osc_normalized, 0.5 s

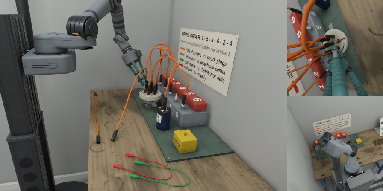R 535 78 150, 38 -44 -81, -92 -25 -29, 20. Base. Camera 174 -991 515, 29 88 -37, 95 -31 3

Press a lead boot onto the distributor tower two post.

[0.020, -0.024, -0.099, 0.000, 0.000, 0.000, 0.84, 0.000, 0.000, 0.000]
